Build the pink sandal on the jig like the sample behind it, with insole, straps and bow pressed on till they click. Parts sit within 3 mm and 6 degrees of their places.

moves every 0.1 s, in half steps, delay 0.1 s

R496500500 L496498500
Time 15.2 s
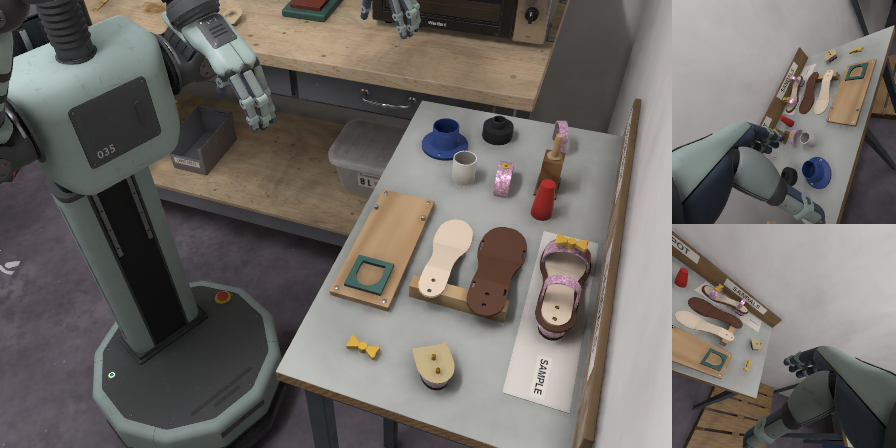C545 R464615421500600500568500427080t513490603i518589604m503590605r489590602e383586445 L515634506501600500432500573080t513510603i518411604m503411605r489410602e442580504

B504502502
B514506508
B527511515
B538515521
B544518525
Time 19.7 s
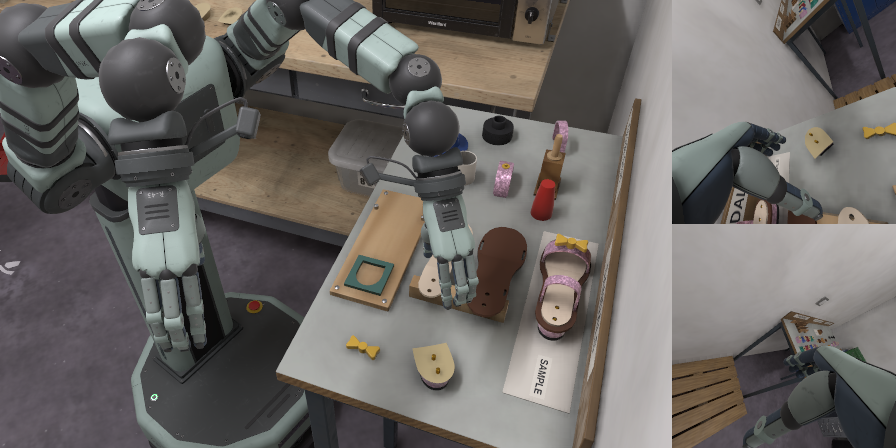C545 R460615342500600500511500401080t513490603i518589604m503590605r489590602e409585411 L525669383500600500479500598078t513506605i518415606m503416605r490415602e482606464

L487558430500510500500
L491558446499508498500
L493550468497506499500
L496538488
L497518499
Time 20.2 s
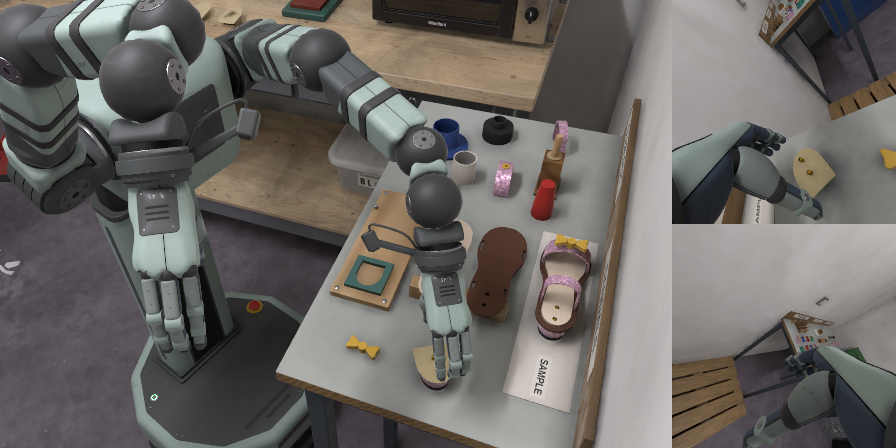C545 R460615342500600500511500401080t513490603i518589604m503590605r489590602e409585411 L523684370500600500486500599078t513506605i518415606m503416605r490415602e487623456

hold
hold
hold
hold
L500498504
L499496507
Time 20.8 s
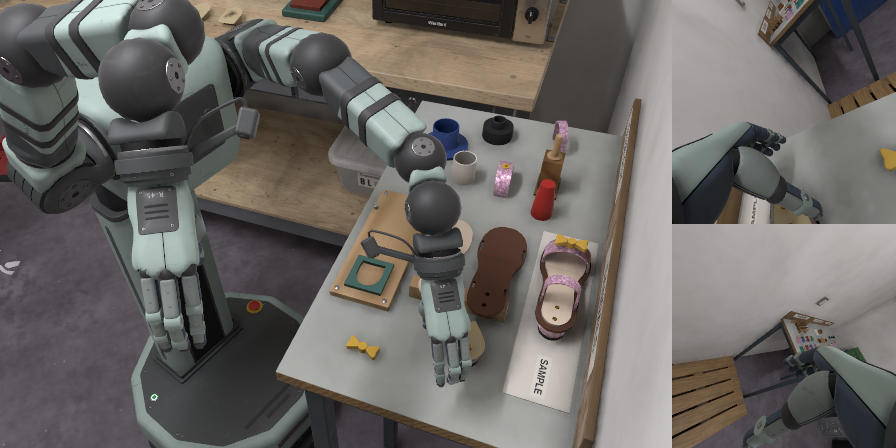C545 R460615342500600500511500401080t513490603i518589604m503590605r489590602e409585411 L523684370500600500486500599078t513506605i518415606m503416605r490415602e487623456

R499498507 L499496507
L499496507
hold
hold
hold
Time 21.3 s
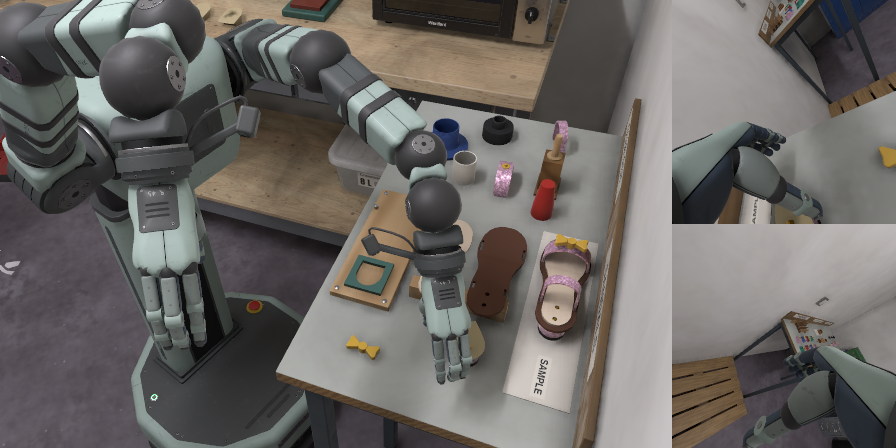C545 R460615342500600500511500401080t513490603i518589604m503590605r489590602e409585411 L524684370500600500486500599078t513506605i518415606m503416605r490415602e487622457

L497482504
L498460505
L501434511
L504418518
L512410532
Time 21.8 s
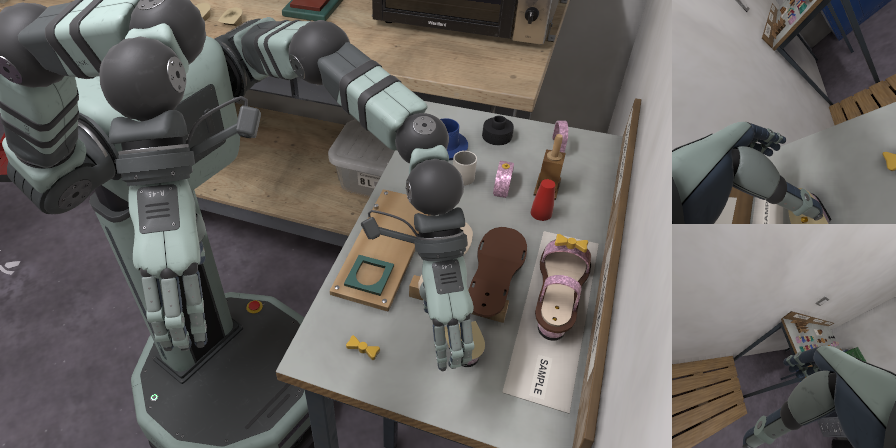C545 R460615342500600500511500401080t513490603i518589604m503590605r489590602e409585411 L524672372500600500486500599078t513506605i518415606m503416605r490415602e487617459

L515416544
L520434553
L520456557
L519476551
L514490538
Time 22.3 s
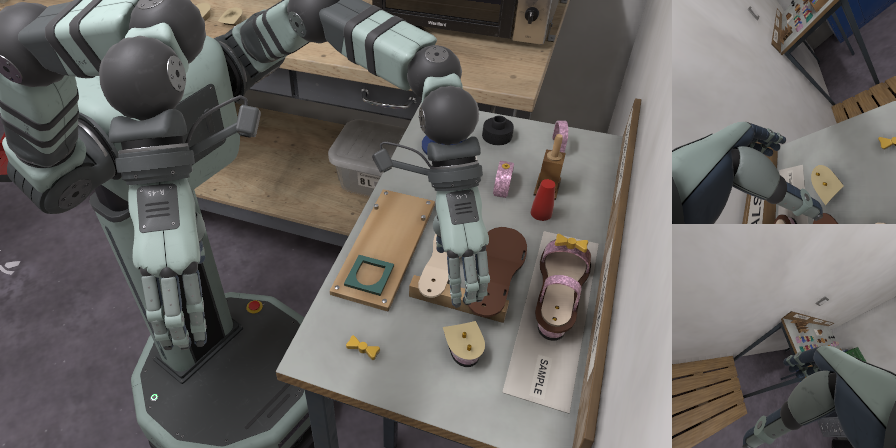C545 R460615342500600500511500401080t513490603i518589604m503590605r489590602e409585411 L529657384500600500486500599078t513506605i518415606m503416605r490415602e488605468

L506498521
hold
L498498501
hold
hold
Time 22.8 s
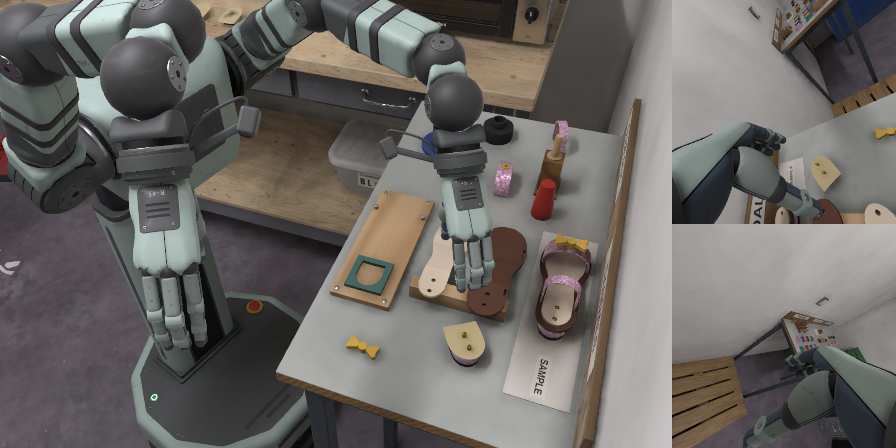C545 R460615342500600500511500401080t513490603i518589604m503590605r489590602e409585411 L530657386500600500486500599078t513506605i518415606m503416605r490415602e488604469

hold
hold
hold
L496500502
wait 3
L504516494
L510536484
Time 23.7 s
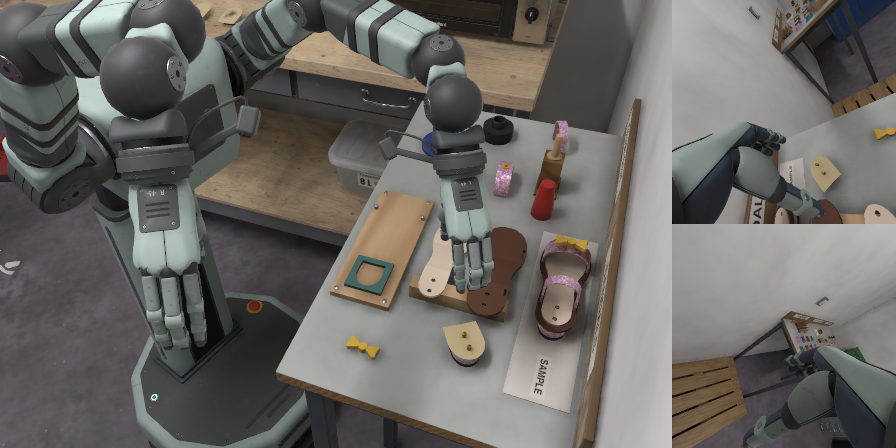C545 R460615342500600500511500401080t513490603i518589604m503590605r489590602e409585411 L530657386500600500486500599078t513506605i518415606m503416605r490415602e488605469

L517564476500498500500
L521582474
L516588479
L509580487
L503560496
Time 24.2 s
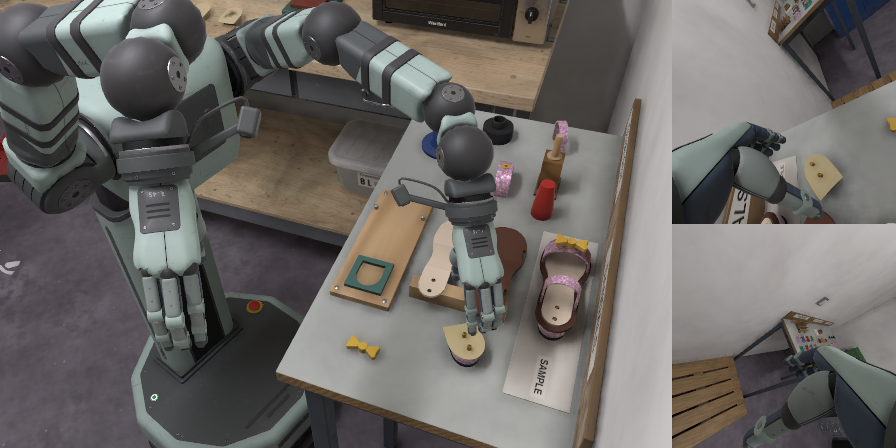C545 R460615342500600500511500401080t513490603i518589604m503590605r489590602e409585411 L535676379500600500485500599078t513506605i518415606m503416605r490415602e493619462

L501542502500498500500
L499522503
hold
hold
hold
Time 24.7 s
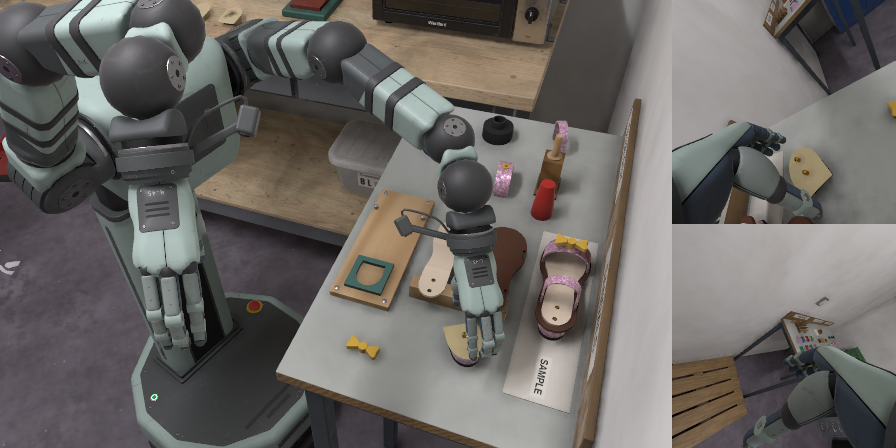C545 R460615342500600500511500401080t513490603i518589604m503590605r489590602e409585411 L535684379500600500484500599078t513506605i518415606m503416605r490415602e494621461

L498514501
L499530498498500501500
L500536500
L501528502
L499516503
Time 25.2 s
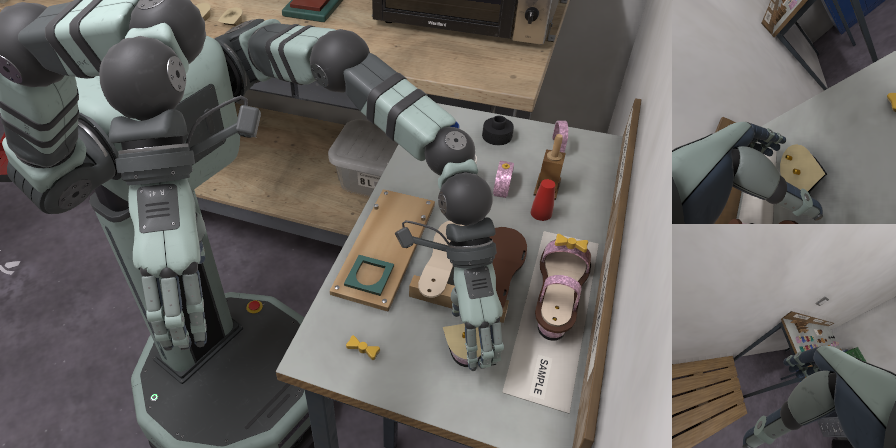C545 R460615342500600500511500401080t513490603i518589604m503590605r489590602e409585411 L536691378500600500484500599078t513506605i518415606m503416605r490415602e495625460

hold
hold
hold
Lt500499500m500502500r500502500
Lt500496500i500503500m500505500r500505500
Lt500492500i500507500m500508500r500508500
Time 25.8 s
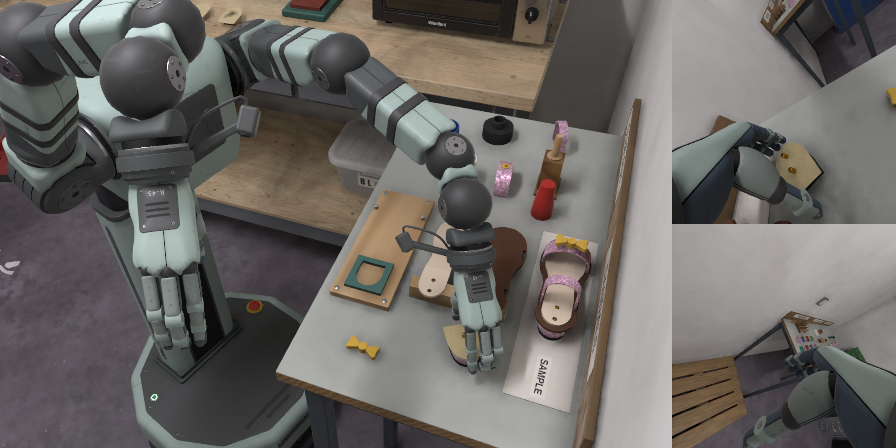C545 R460615342500600500511500401080t513490603i518589604m503590605r489590602e409585411 L536692378500600500484500599074t513504605i518416606m503418605r490417602e495626460

Lt500490500i500509500m500510500r500510500
Lt500490499i500509499m500511500r500511500
Lt500496500i500509500m500505500r500505500
Lt500501500i500498500m500501500r500504500
L497498504t500493500i500499500m500501500
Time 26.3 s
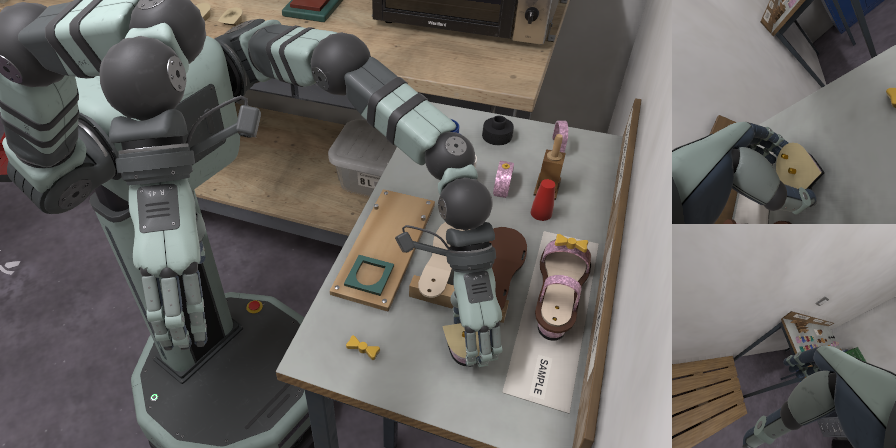C545 R460615342500600500511500401080t513490603i518589604m503590605r489590602e409585411 L536692378500600500484500599057t513497604i518427606m503428605r490429602e495626460

Lt500485500i500503500m500502500
Lt500482499i500508500m500504499
L497496504t500485499m500506499
L496478504i499510500m500508499r500501500
L490460512500504500500t501486499
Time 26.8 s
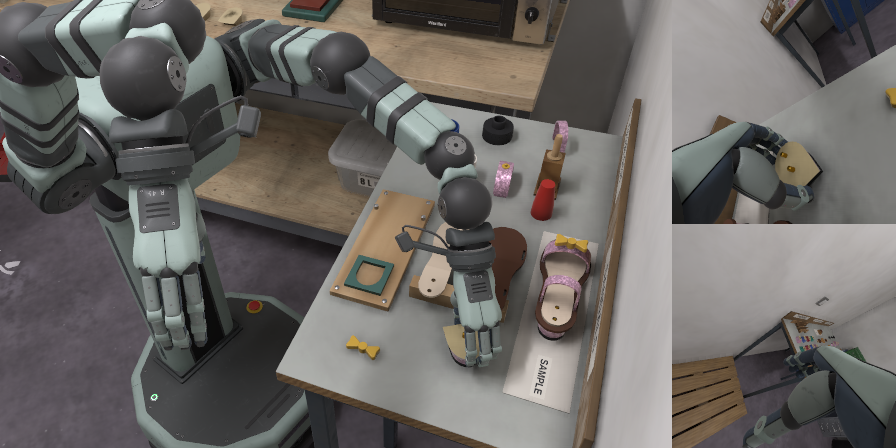C545 R460615342500600500511500401080t513490603i518589604m503590605r489590602e409585411 L535690378500600500484500599054t513493605i518425606m503426605r490431602e494624460

L471450532501514502500
L451452554503522505500
L438460569505530506500
L434474573507534505500
L433484576508534507500
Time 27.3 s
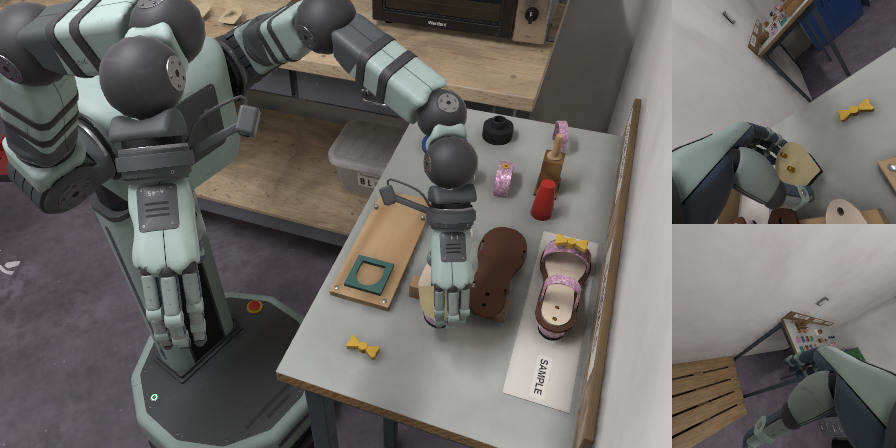C545 R460615342500600500511500401080t513490603i518589604m503590605r489590602e409585411 L523680392497600504505497600054t513493605i517426606m503427605r490432602e488608467

L431490577508534507500
L430496575507536505500e473468513
L431500572507534505500
L444506562507528505500e485478514
L455512549506522504500e496486513
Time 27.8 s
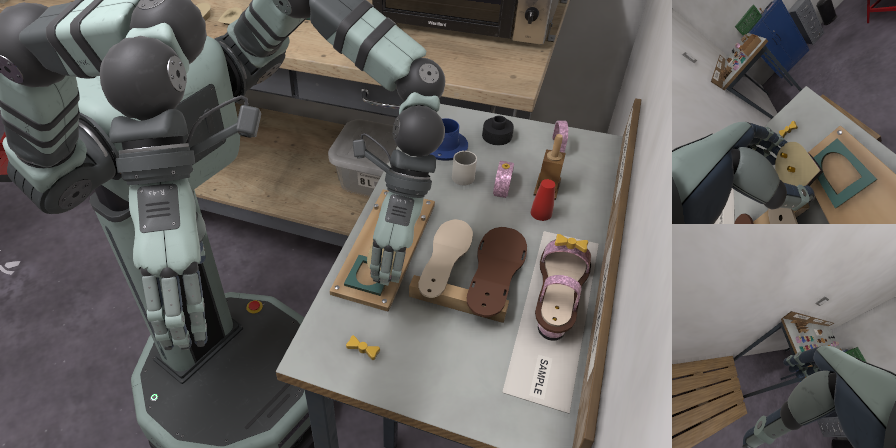C545 R460615342500600500511500401080t513490603i518589604m503590605r489590602e409585411 L506679410494599511534491594054t513493605i517426606m503427605r490432602e481598472

L474520529503514501500
L490526512503506501500
L499518503t499485499
hold
hold
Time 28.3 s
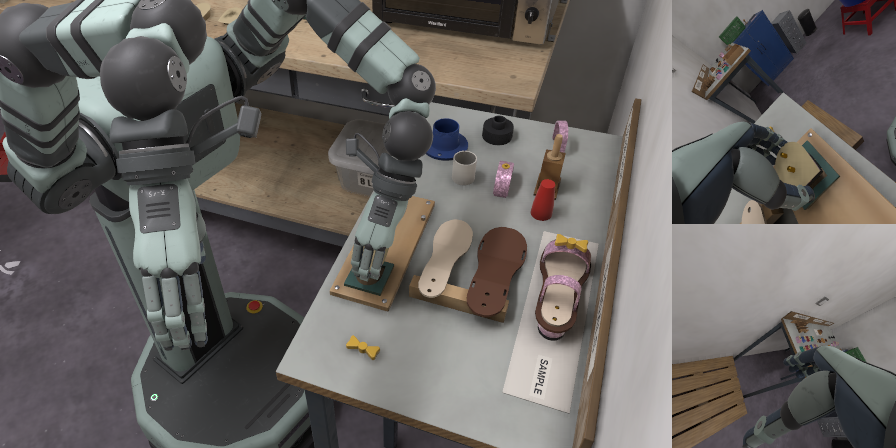C545 R460615342500600500511500401080t513490603i518589604m503590605r489590602e410585411 L503684414494599514540490591054t512493605i517426606m503427605r490432602e481598471

L497498504
hold
L499502503497500499500
L500506504495500498500
L500510504
